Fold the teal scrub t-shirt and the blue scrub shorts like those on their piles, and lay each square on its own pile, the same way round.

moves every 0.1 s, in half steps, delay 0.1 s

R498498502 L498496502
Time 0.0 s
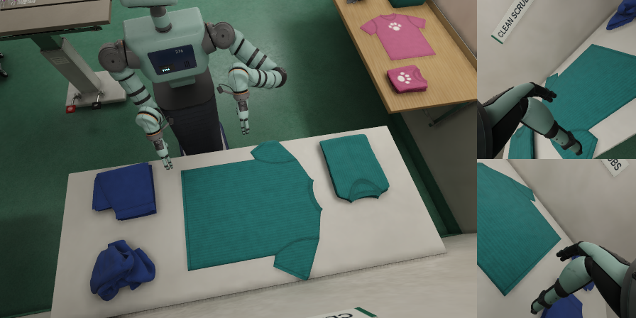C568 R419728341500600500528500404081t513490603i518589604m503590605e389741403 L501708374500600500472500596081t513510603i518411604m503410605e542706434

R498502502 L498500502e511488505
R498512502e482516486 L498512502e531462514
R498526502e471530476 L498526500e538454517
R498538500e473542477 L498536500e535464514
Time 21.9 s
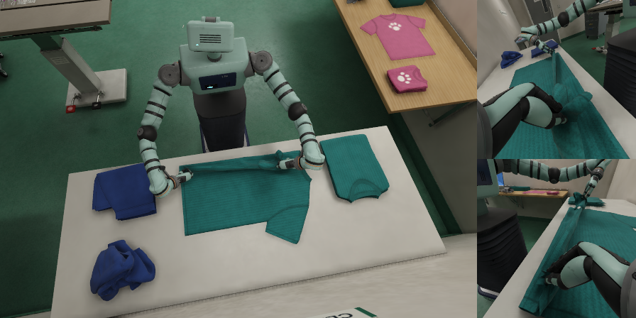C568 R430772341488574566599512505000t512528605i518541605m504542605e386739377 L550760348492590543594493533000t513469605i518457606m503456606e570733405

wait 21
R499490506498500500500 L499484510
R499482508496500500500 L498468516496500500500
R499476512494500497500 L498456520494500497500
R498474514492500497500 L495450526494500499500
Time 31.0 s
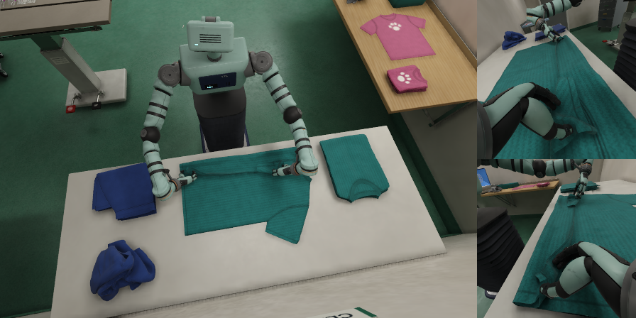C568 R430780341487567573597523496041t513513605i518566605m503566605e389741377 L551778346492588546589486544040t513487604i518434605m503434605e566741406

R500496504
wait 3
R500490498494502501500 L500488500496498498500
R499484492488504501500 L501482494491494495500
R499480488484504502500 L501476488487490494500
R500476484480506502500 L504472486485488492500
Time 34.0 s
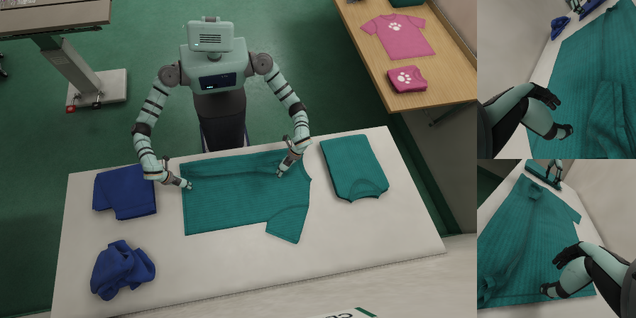C568 R431763321497598517591510459041t513513605i518566605m503566605e377740381 L550761338500600500557500582040t513487604i518434605m503434605e575751419

hold
R499496512496498498500t500506500i500495500m500495500 L497496512498506500500t500506500i500494500m500495500
R497498522494496497500 L491498521494512497500t500512500i500489500m500489500
R494498530492492499500i500495500m500495500 L488498529493516495500t500516500i500484500m500484500
R494500536490490499500t500504499i500499500m500499500 L486500535490520497500t500515500m500485500
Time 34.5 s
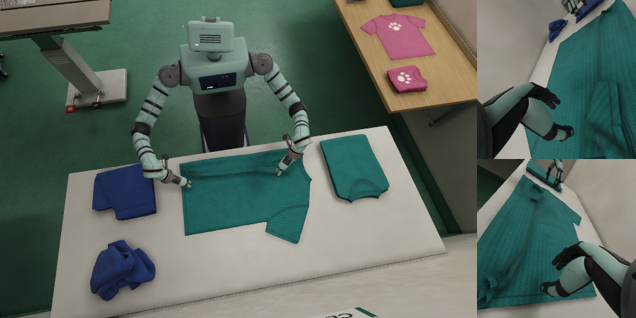C568 R431763323498599515591508460033t513517605i518563605m503562605e375742383 L549761340501600498561501580050t513492604i518429605m503429605e576752421

R495502540488488497500t501513497i500493499m500496499 L483504540488524497500i500491500
R493506543488486497500t500502499i500499500m500499500 L483506542489526495500e501526526
R493508543488486497500t500509498i500494499m500496499 L483508542489526495500e499526524
R495510544488486497500t499494502i500502501m500501501 L485510542489528495500e499524526
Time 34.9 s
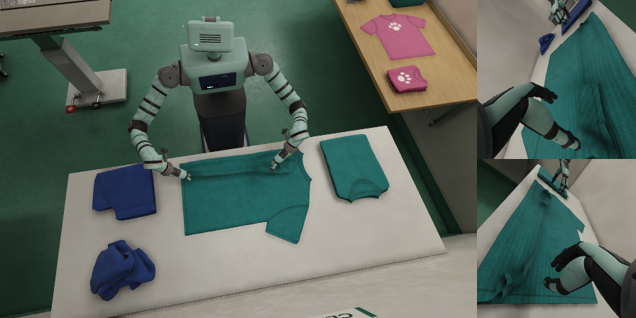C568 R430764332499600504595503469021t513525603i518558605m503559605e367747391 L545763349504599487575505566080t513507604i518414605m503415605e578758429

R495512542488486499500t499494501 L485512540489528495500
R493514541488486499500 L485514539489526495500
R493514541488486497500m500501500 L488516537489526493500
R493516541488486499500e490530533 L488516535487526492500
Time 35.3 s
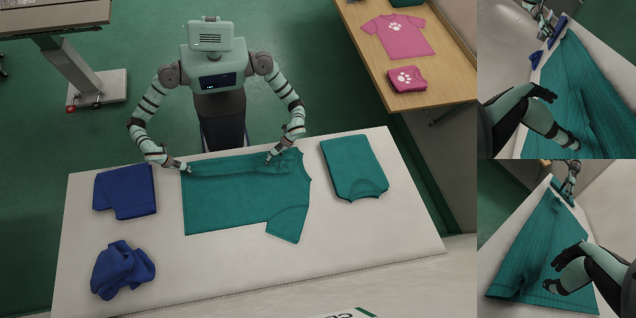C568 R429767340500600496598499478027t512520604i518559605m503559606e363751397 L543766356505598478586507550080t513507604i518414605m503414605e578762434

R495520544490484499500 L488522537487524492500
R497524544492482499500 L489528539485522490500
R497526540492482501500 L490530535483522488500e482534536
R496532532492482501500 L493534525485522488500e476534529
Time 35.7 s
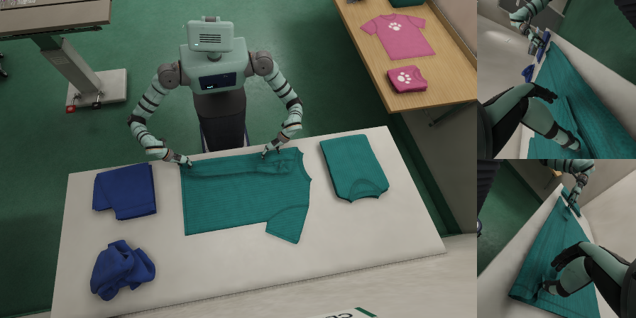C568 R427772349503599487599496491028t512519604i518560606m503560605e360757406 L540771363506594466594505532080t513507604i518414605m503414605e577768442

R498538514494488501500 L497540510491518491500e476526517
R500540496498494502500 L499540494497512496500e477518503
R502526486 L502526480500506498500e483508488
R504510482500500500500 L505510474500502498500
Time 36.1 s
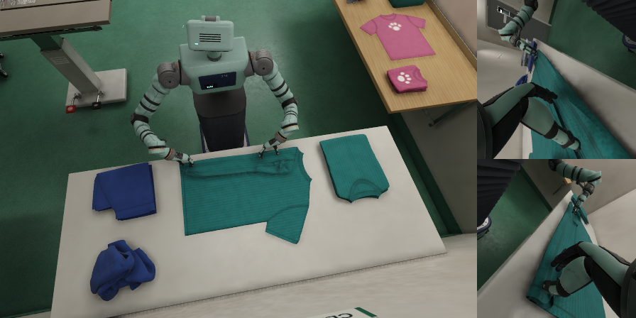C568 R427781352503598483600497500028t512519604i518560606m503560605e361763411 L539780365507591458598501519080t513507604i518414605m503414605e572775447

R503500478 L506500470
R501496476 L506496466
R501496472 L507494461
R502496470 L509494457
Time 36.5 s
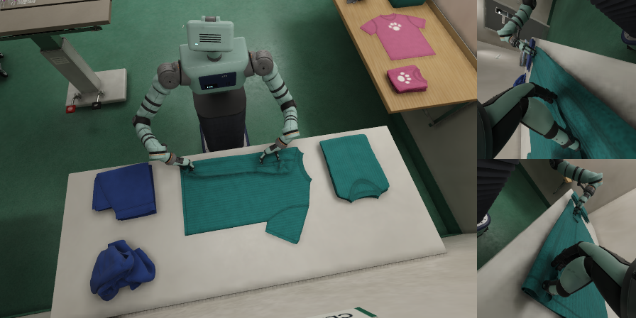C568 R427783347503599483600497500028t512519604i518560606m503560605e364763408 L540781358508591459598500518080t513507604i518414605m503414605e570773441

R501496472 L509496455
R499496474 L507496457e483490460
R499496476 L506494464
R500496482 L505494474
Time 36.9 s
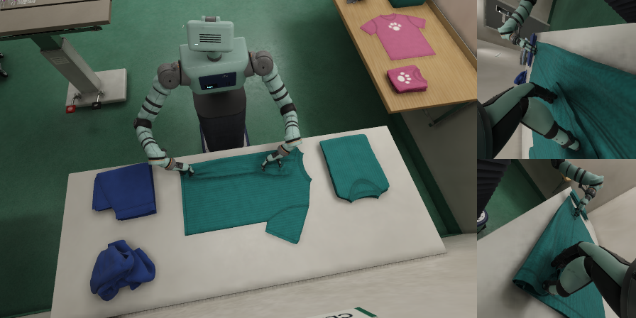C568 R428782340503599483600497500028t512519604i518560606m503560605e367762403 L542781348507591459598500518080t513507604i518414605m503414605e568771433

R501496492 L501496488
R500496500 L500496498
hold
hold
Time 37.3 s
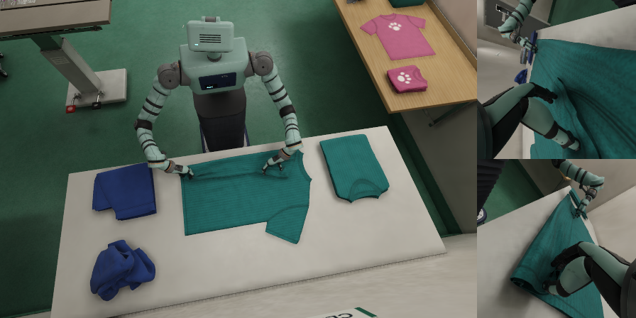C568 R428782337503599483600497500028t512519604i518560606m503560605e368761401 L543781344508591459598500518080t513507604i518414605m503414605e567769430

R500496500 L500498496
R500496498 L503500488498500500500
R499494494 L504500480
R499492492 L503498476496500500500
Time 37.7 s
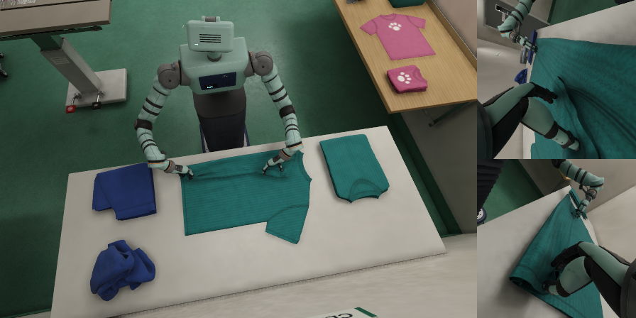C568 R428782336503598483600497500028t512519604i518560606m503560605e368761401 L543781342508590458598500518080t513507604i518414605m503414605e566768428

R499492490 L505498472
R499494488 L506500468496500500500
R500496486e518502488 L506498466496500500500
R502496484 L506498466496498500500
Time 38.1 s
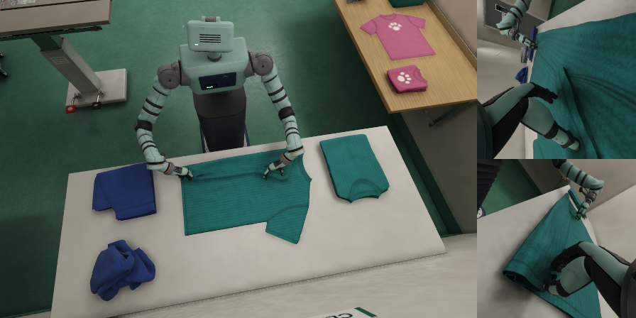C568 R427781334503599483600497500028t512519604i518560606m503560605e369760399 L544782336508589456598500518080t513507604i518414605m503414605e565767424

R502496482 L506498466496498500500
R500498480 L506496464496498500500
R501498476 L508496465496498500500
R501498476 L506498466494498501500
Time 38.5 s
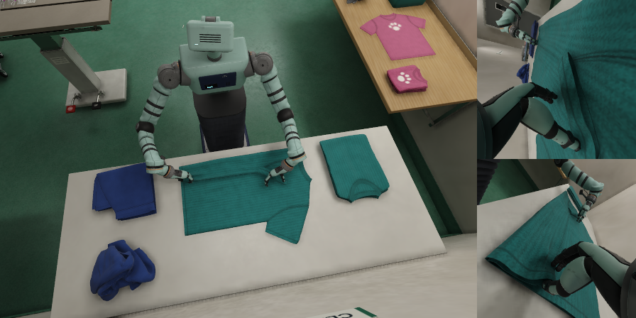C568 R428781329503599483600497500028t512519604i518560606m503560605e372759396 L546782327508588454598500519080t513507604i518414605m503414605e562763418

R503496476 L506498468
R503496476 L505496472496496500500
R503494476498502500500 L505494478496494502500
R505490478498504500500 L504490482498494504500
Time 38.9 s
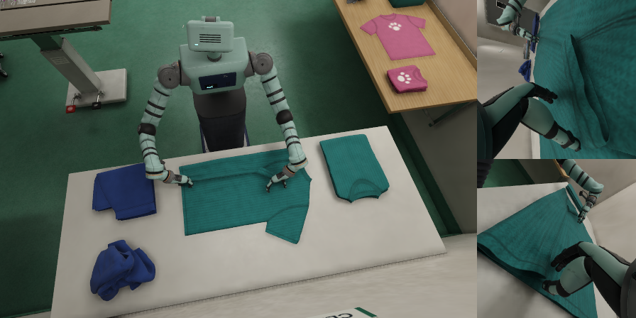C568 R428782322503599483600497500028t512519604i518560606m503560605e377757391 L547782319509587451598502521080t513507604i518414605m503414605e559759413

R504482480500506500500 L504484484498492504500
R506474481500508498500 L502478486498490504500
R506470483500508498500 L501474488499490506500
R504468484500506498500 L503472492499490506500
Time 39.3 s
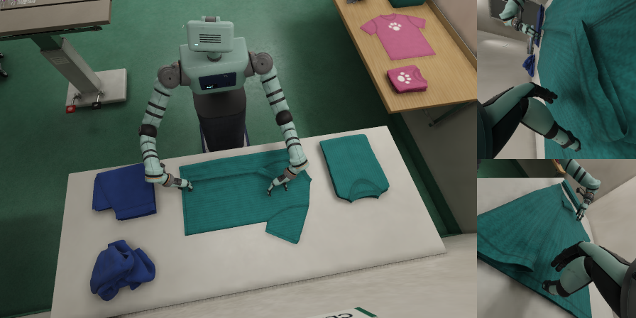C568 R429778317503599483600496495028t512519604i518560606m503560605e379754388 L548779315509587451596505527080t513507604i518414605m503414605e559756410

R503472488498504500500 L502476496498492504500
R503476492498504500500 L500482498498494502500
L500488500e491498493
hold
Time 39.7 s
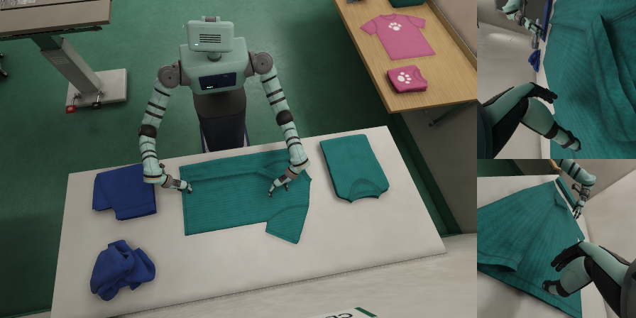C568 R430773315503598483600495492028t512519604i518560606m503560605e380752386 L548775313509586451594508532080t513507604i518414605m503414605e559756410

R500496502
hold
hold
hold
B503500500
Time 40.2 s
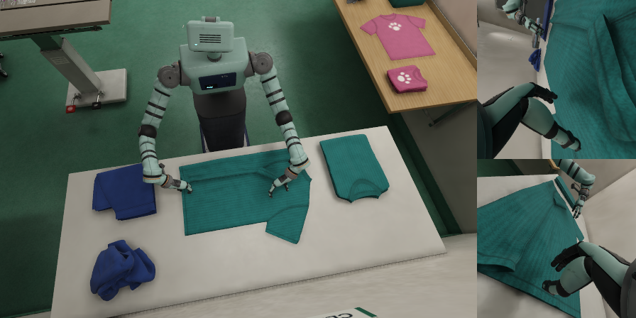C568 R430773314503598483600495492028t512519604i518560606m503560605e380752386 L548775313509586451594508532080t513507604i518414605m503414605e558756410

B513500500
B526500499
B537500499
B545500499
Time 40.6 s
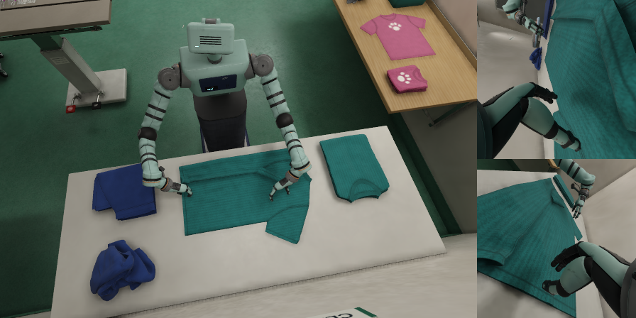C568 R431772308503598482600495492028t512519604i518560606m503560605e381752380 L549774306509586450594508532080t513507604i518414605m503414605e559756403

B550500499
B550500499
B546500499
B538500499
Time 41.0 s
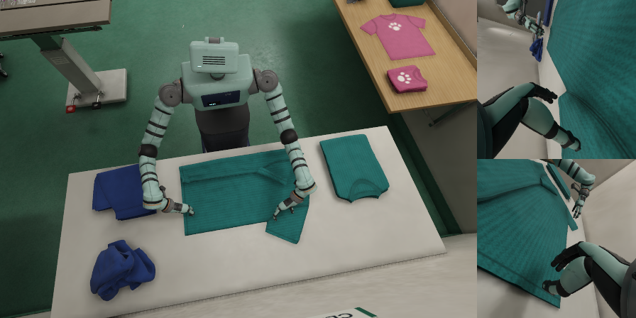C568 R435773285503598483600495491028t512519604i518560606m503560605e384752359 L553775283509587451594508532080t513507604i518414605m503414605e562756382

B527500499
B513500500
hold
hold
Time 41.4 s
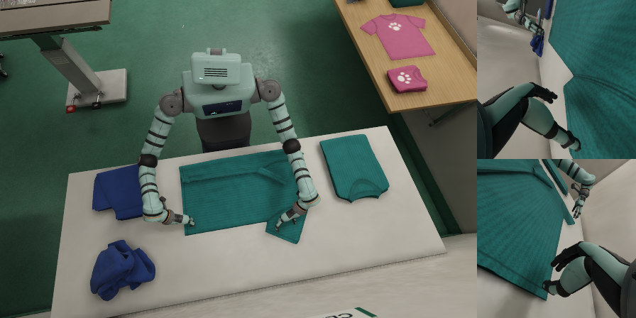C568 R436773275503598483600495491028t512519604i518560606m503560605e386752348 L554775273509587451595508532080t513507604i518414605m503414605e565756371

hold
hold
hold
hold
